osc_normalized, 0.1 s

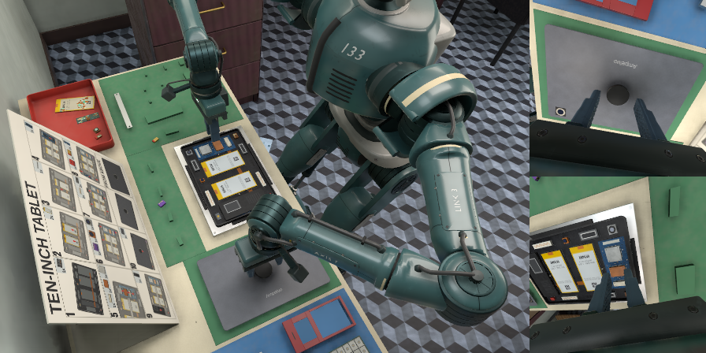R 360 -86 911, 0 18 -98, 2 -98 -18, 21. L 387 269 897, 0 0 -100, 100 1 0, 54. Base. Camera 557 536 1693, -28 -48 -83, -90 43 5

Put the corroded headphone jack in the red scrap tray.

[-0.098, -0.005, -0.017, 0.065, 0.006, 0.001, 0.62, 0.000, 0.000, 0.000, 0.000, 0.000, 0.000, 0.02, 0.000, 0.000, 0.000]
